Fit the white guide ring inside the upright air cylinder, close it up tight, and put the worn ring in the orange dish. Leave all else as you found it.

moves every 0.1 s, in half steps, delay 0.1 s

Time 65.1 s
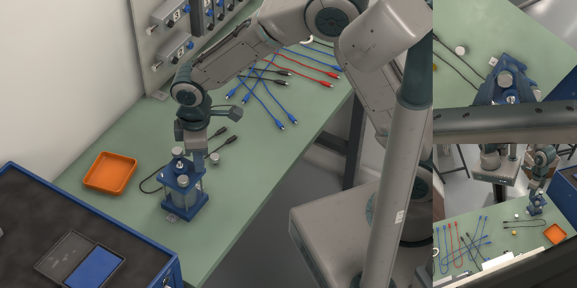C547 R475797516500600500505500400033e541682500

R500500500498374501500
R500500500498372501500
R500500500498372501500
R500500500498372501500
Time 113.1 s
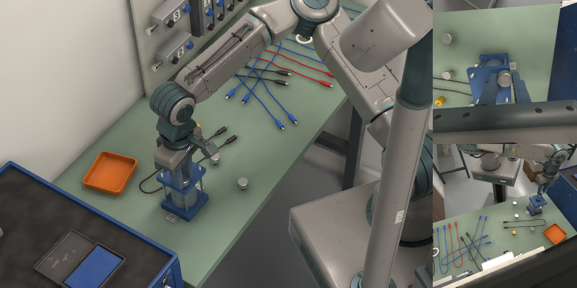C547 R467797503500600500466500406024e537725554

R500498500498446501500
hold
hold
hold
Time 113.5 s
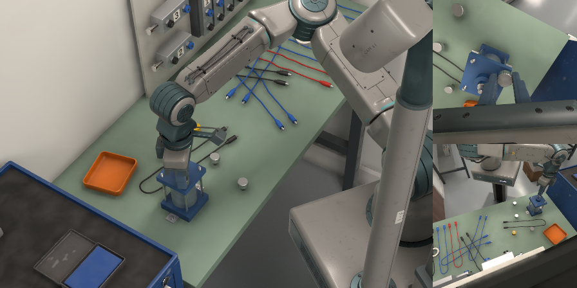C547 R467797503500600500490500401024e536728555

R500498500500550500511e505486496
R500498500500600500500
R502498499500628500500e507458481
R502500499500630500500
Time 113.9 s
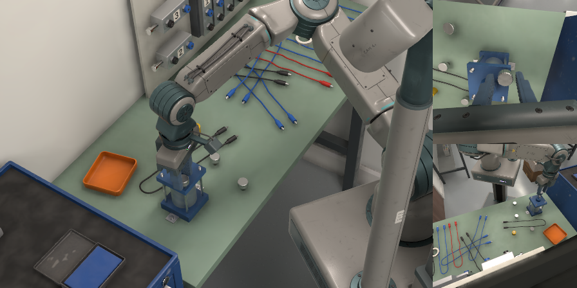C547 R467797503500600500439500421035e537722553

R502500499500628500500e507456477
R501500497500628500500
R502500499500628500500e505456469
R500500500500628500500
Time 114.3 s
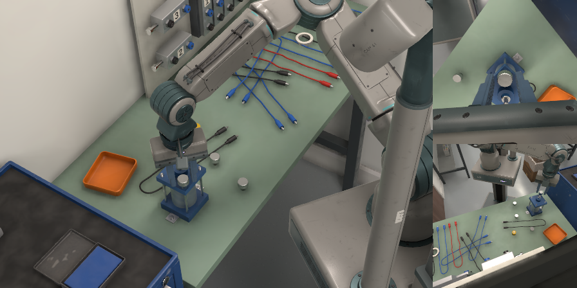C547 R467797503500600500400500498035e538713547

R500500500500628500500e503456465
R500498500500628500500
R500500500499628498500
R500500500499628498500e501460455
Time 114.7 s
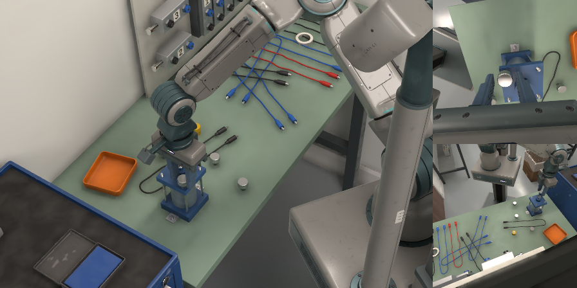C547 R467797503500600500436500577035e539704539

R500498500502628499500
R503498501502628499500e501464455
R502498499500628500500
R500502500500628500500
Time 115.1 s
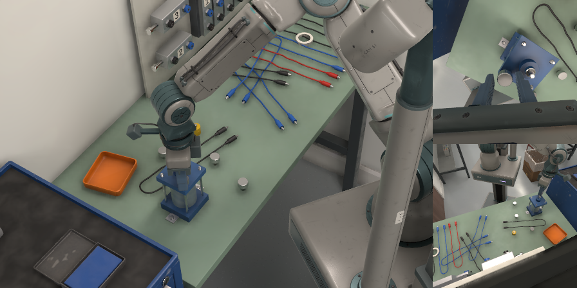C547 R467797503500600500509500600035e539698532

R500500500502628499500e497470451
R500498500502628499500
R501498502500628500500
R500500500500628500500
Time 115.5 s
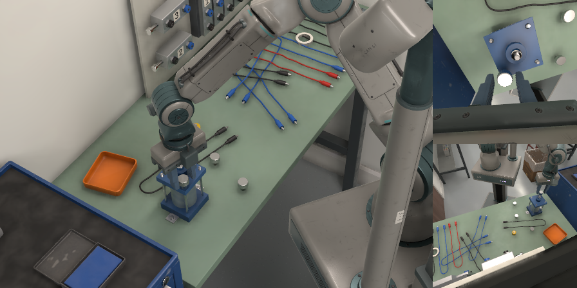C547 R467797503500600500589500545035e538690520

R501500497500628500500e496482460
R500500500500628500500
R501500502500628500500
R500500500502628499500
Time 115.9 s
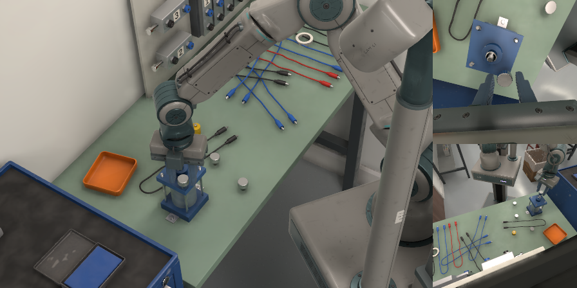C547 R467797503500600500595500469035e538688513

R499500498502628499500e495490462
R500500500502620499500
R501500502500578500500
R500498500500532500500
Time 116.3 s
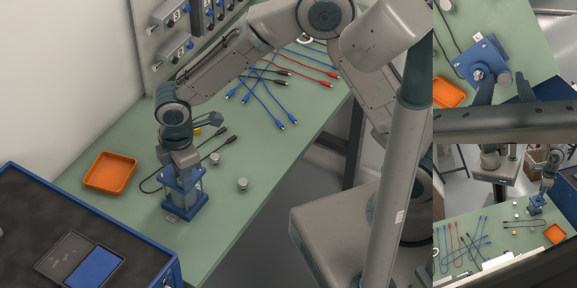C547 R467797503500600500536500407035e537685504

hold
hold
hold
R502500499500450500465
R502500499500400500500
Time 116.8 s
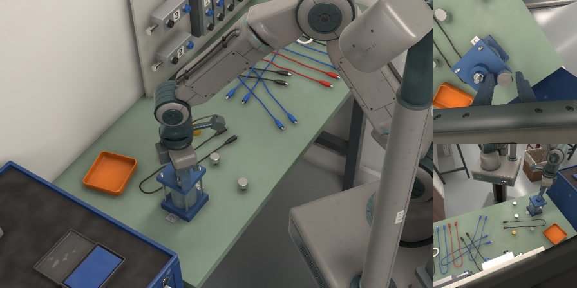C547 R467797503500600500535500406035e537685505

R501500502498374501500
R500500500498372501500
R500500500498372501500
R500500500498372501500
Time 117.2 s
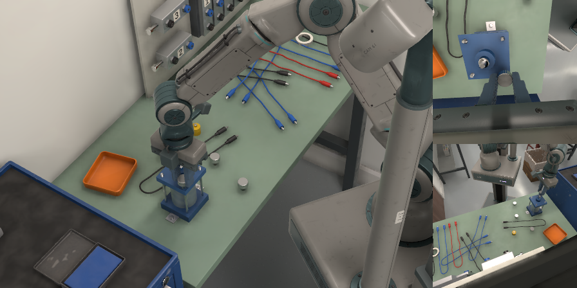C547 R467797503500600500594500466023e538687511

R502500499498372501500e504516547
R502500499498372501500
R502500499498372501500
R502500499498372501500e503526549
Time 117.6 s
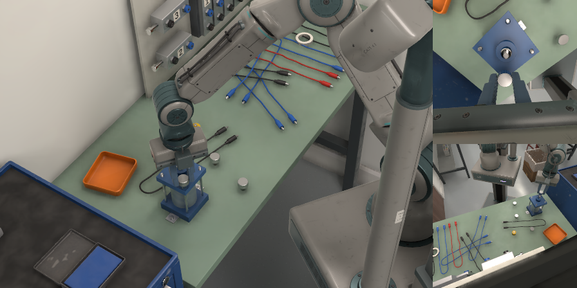C547 R467797503500600500585500552023e538690520

R502498499498372501500
R502498499498370501500
R502498499498370501500e503534552
R502498499498372501500
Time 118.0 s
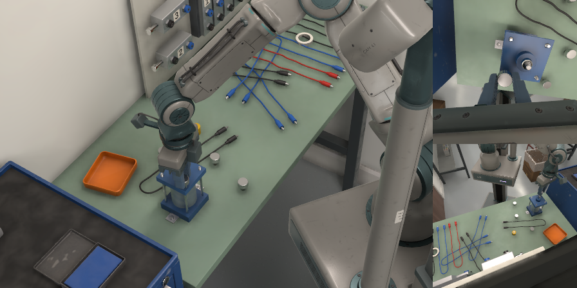C547 R467797503500600501512499599023e539696530

R502498499497372499500e501542553
R502498499497372499500
R502498499497372499500e500546551
R500498500498372501500
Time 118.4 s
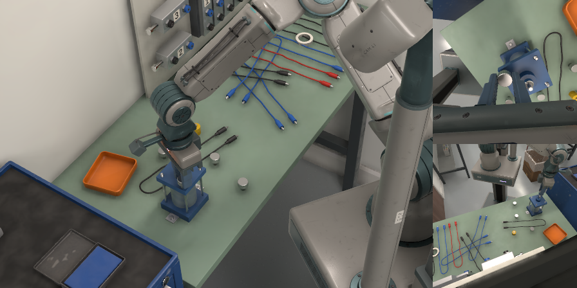C547 R467797503500600501430500571023e539704540

R500498500497372499500e497550546
R500498500497372499500
R500498500497372499500e497550539
R500498500498372501500
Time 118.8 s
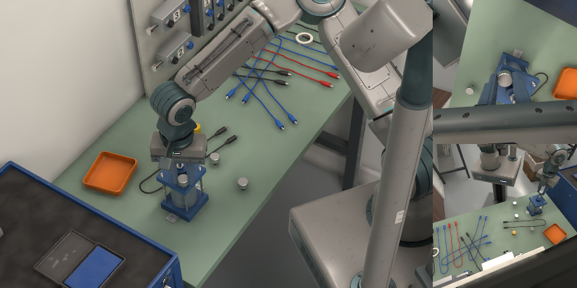C547 R467797503500600500401500490023e538714548

R500498500498372501500e495550531
R500498500500372500500
R500498500498372501500e494548525
R500498500498380501500
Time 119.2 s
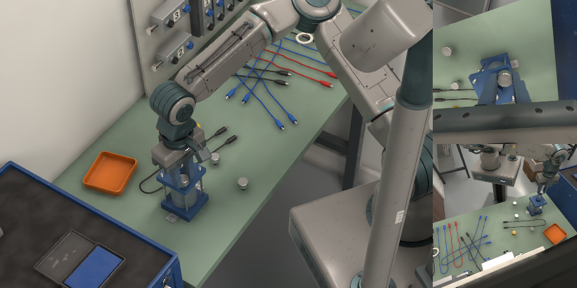C547 R467797503500600500446500416023e537723553

R500498500498422501500
R500498500498468501500
hold
hold
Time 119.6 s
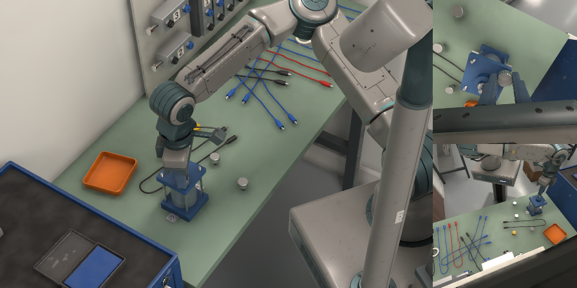C547 R467797503500600500489500401023e537726555

R500500500500500500500
hold
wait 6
R500500500500508500511
R500498500500550500500
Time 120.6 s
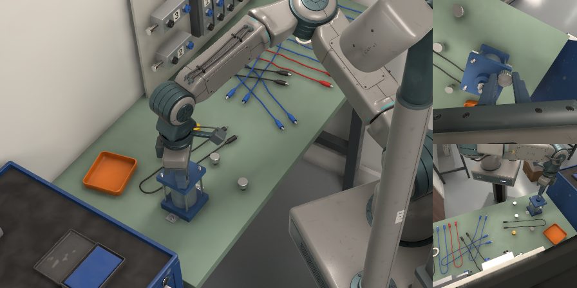C547 R467797503500600500487500401028e536726555

R500498500500596500500e507468486
R502498499500622500500
R502500499500628500500e507456477
R500500500500628500500
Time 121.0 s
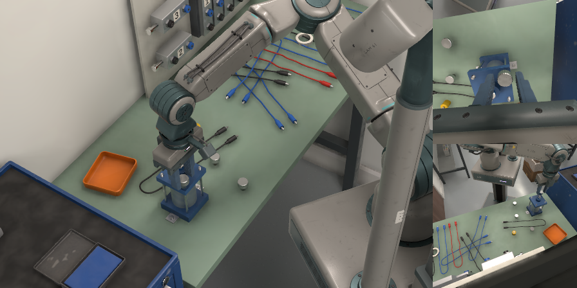C547 R467797503500600500423500436034e538718551

R500500500500628500500e504456471
R500498500502628499500
R502498499502628499500e503456463
R500498500500628500500
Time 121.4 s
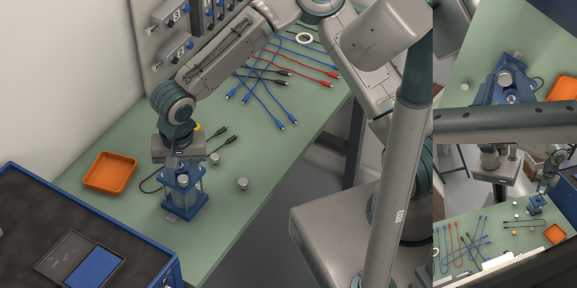C547 R467797503500600500402500520034e539709544

R500500500500628500500
R501500502500628500500e501456455
R501500497500628500500
R501500502500628500500e499464456
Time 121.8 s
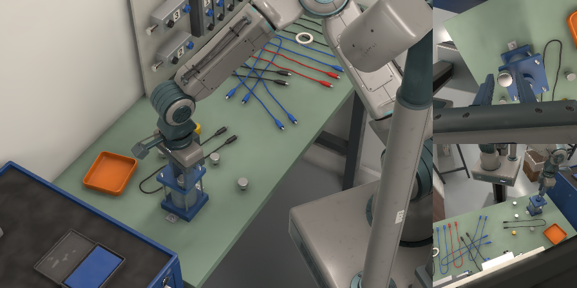C547 R467797503500600500455500589034e539700535

R500498500500628500500
R500500500500628500500
R502500499501628497500e497472453
R500500500501628497500
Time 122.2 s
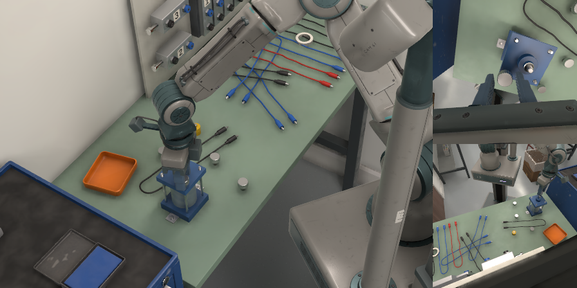C547 R467797503500600500541500591034e539693525

R500500500500628500500
R500498500500628500500
R502498499500628500500e496482460
R500500500502628499500
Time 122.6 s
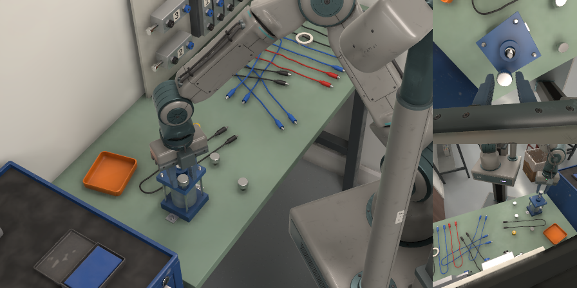C547 R467797503500600500597500524034e538688516

R501502502502628499500
R500500500502628499500
R500498500500628500500e496490464
R500498500500628500500
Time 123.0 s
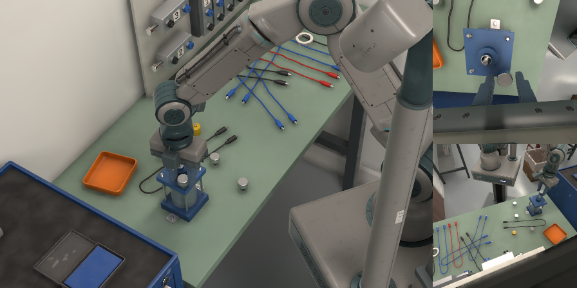C547 R467797503500600500579500439034e537686507

R501500502502620499500
R500500500502578499500
R500500500500532500500
hold
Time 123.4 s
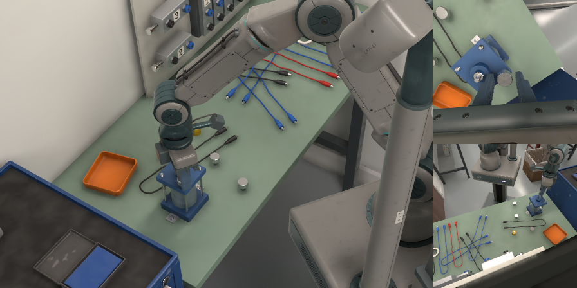C547 R467797503500600500534500406034e537685502

hold
hold
R502500499500450500466
R502500499500400500500e504506531
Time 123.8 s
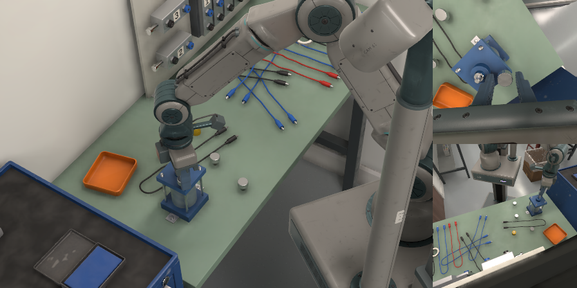C547 R467797503500600500543500410026e537685503

R500500500500374500500
R500500500498372501500
R500500500498372501500
R500500500498370501500e506514546
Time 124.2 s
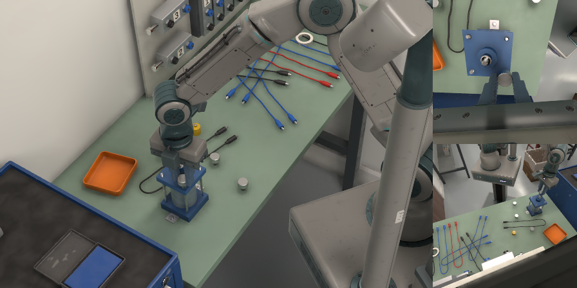C547 R467797503500600500597500477023e538687511

R500500500500370500500
R500500500498372501500
R502500499498372501500e505522548
R502500499498372501500
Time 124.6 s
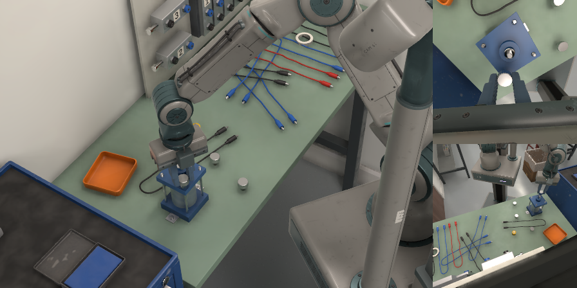C547 R467797503500600500579500562023e539690520

R502500499498372501500
R502500499498372501500e503530552
R502500499498372501500
R502500499498372501500
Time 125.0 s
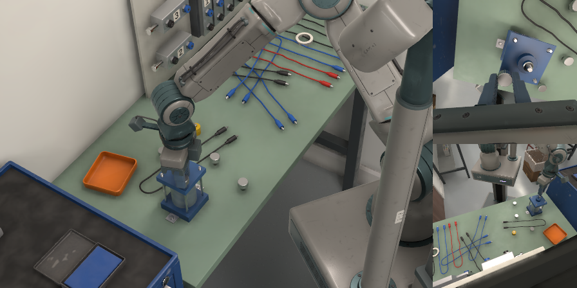C547 R467797503500600501501499600023e539696530

R502500499498372501500e500540551
R500500500497372499500
R500500500497372499500
R500500500498372501500e498548547
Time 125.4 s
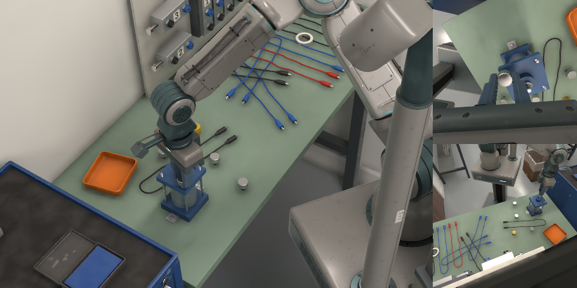C547 R467797503500600500430500571023e539702537

R500500500498372501500
R500500500498372501500
R500500500500372500500e496550537
R500500500500372500500
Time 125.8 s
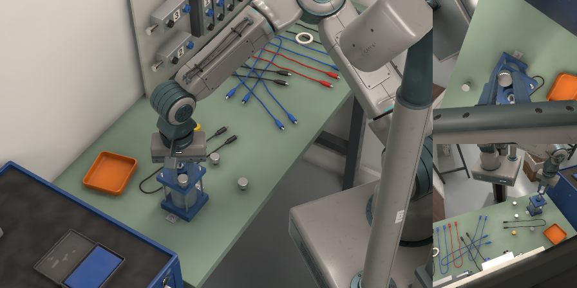C547 R467797503500600500402500479023e538713547

R500500500498372501500
R500500500498372501500e496548529
R500500500500372500500
R500500500500380500500e493546523
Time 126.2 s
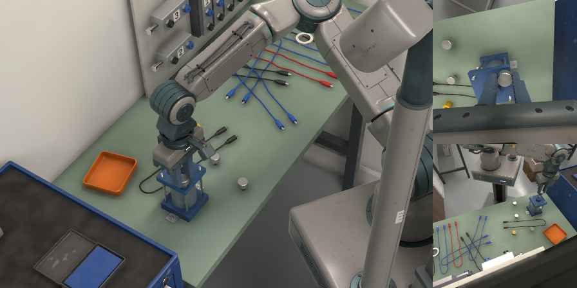C547 R467797503500600500455500411023e537722553

R500500500500420500500
hold
R500500500500494500500
hold
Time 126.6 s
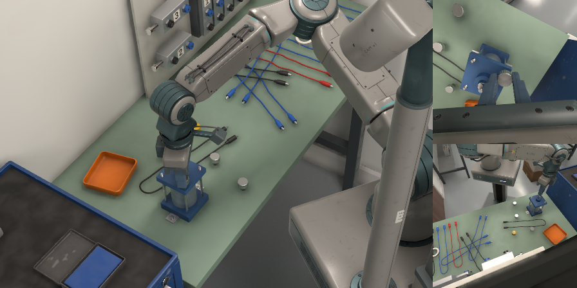C547 R467797503500600500489500401023e537726555

hold
R500500500500550500511
R500502500500600500500e506466484
R500500500500628500500
R502500499500628500500e507458477
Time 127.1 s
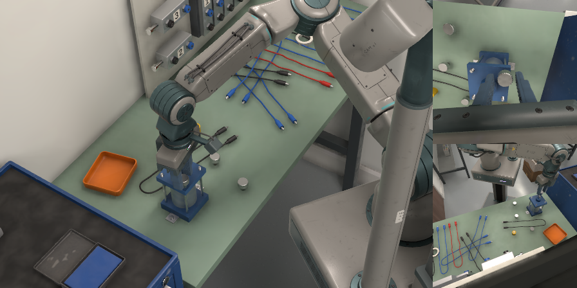C547 R467797503500600500439500421034e538721552

R502498499500628500500
R502500499500628500500
R500500500500628500500e502454468
R500500500500628500500
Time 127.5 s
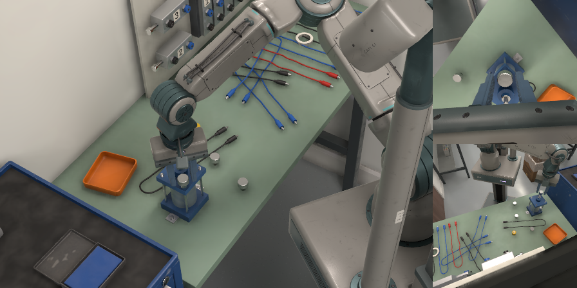C547 R467797503500600500400500498034e539711546

R500500500499628498500
R500498500500628500500e503458459
R500498500500628500500
R500500500500628500500
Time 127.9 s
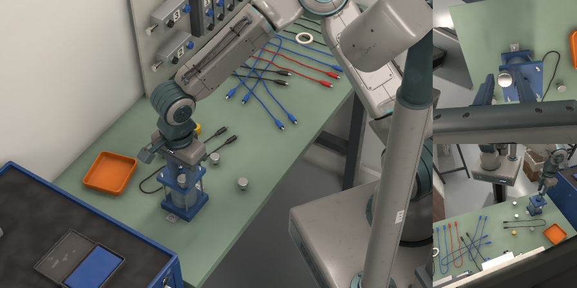C547 R467797503500600500436500577034e539702538

R500500500499628498500e497462453
R500500500502628499500
R501500502502628499500e498468454
R502498499500628500500
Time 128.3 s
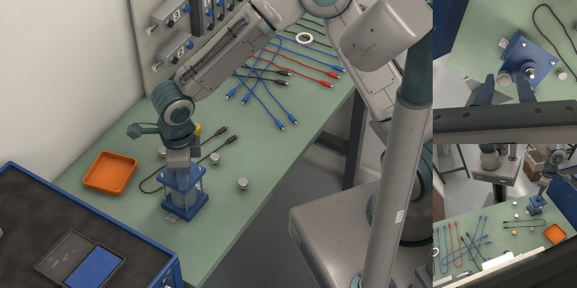C547 R467797503500600500520500598034e539695528

R502500499500628500500
R500500500500628500500
R499500498500628500500e495480458
R500498500500628500500
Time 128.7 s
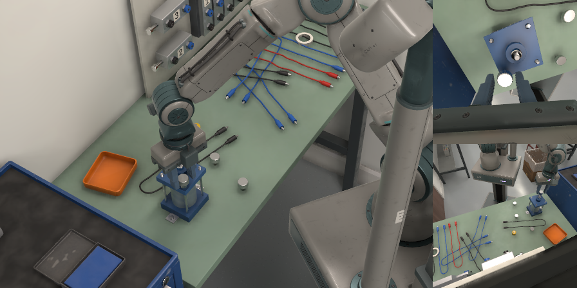C547 R467797503500600500589500545034e538689518

R501500502500628500500
R502500499502628499500
R500500500502628499500e495490462
R500498500500628500500
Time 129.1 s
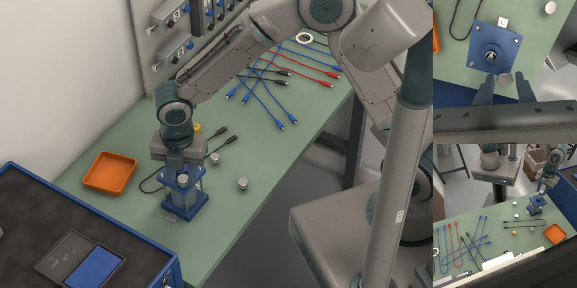C547 R467797503500600500591500459034e537686509

R501500502500628500500
R502500499500620500500
R500500500500578500500
R500500500500532500500
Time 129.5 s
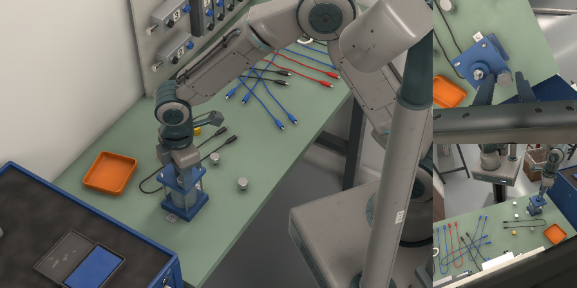C547 R467797503500600500536500407034e537685503

hold
hold
hold
R501500502500450500466
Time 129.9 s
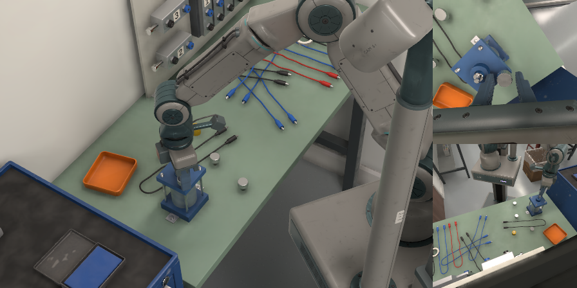C547 R467797503500600500534500406034e537685503

R501500502500400500500e505506533
R502500499500374500500
R502500499500372500500
R502500499500372500500
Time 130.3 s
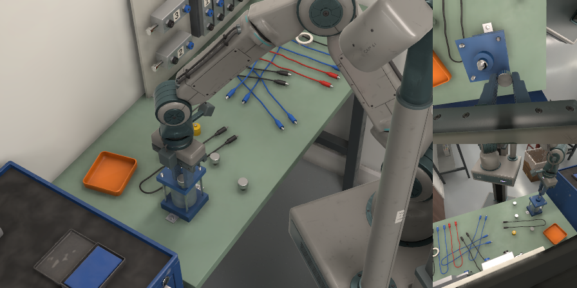C547 R467797503500600500590500456023e537686509

R500500500498372501500e506516546
R500500500498372501500
R500500500498372501500
R500498500500372500500e503520549
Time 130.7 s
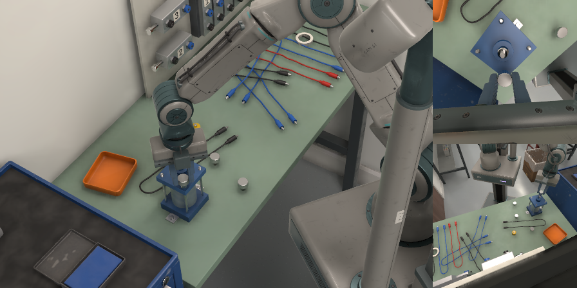C547 R467797503500600500591500542023e538689518

R500498500498372501500
R500498500497372499500
R500498500500372500500
R500498500498370501500e504534551
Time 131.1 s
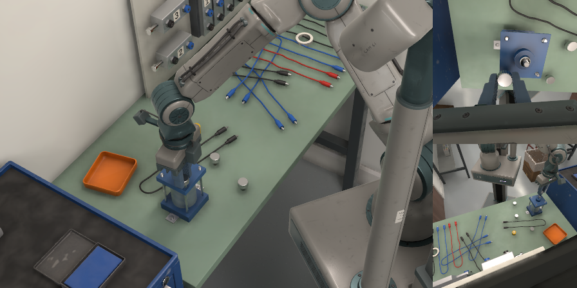C547 R467797503500600501523499597023e539694527

R500498500498370501500
R500498500498372501500
R500498500497372499500e500542551
R500498500497372499500
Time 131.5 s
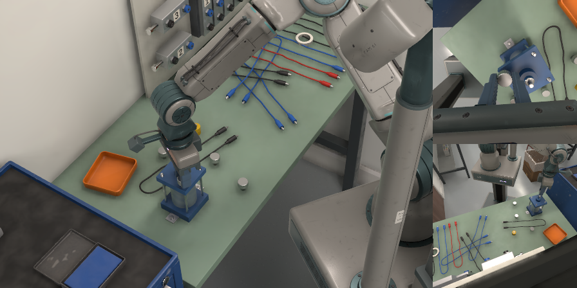C547 R467797503500600501438499579023e539702537

R500498500497372499500e499548549
R500498500498372501500
R500498500498372501500e497550541
R502498499497372499500
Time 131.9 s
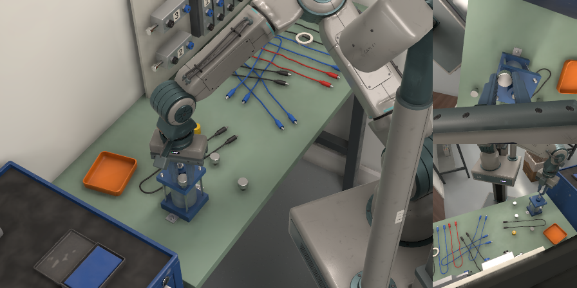C547 R467797503500600501400500501023e539711546

R502498499497372499500e495550536
R502498499500372500500
R502498499500372500500e494548529
R502498499500372500500
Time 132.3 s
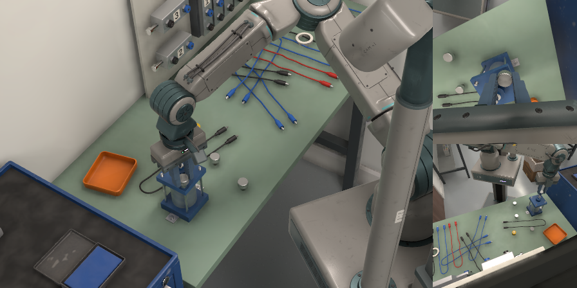C547 R467797503500600501437500423023e537720552

R502498499497380499500e495546522
R502498499499420498500
hold
R502498499500494500500
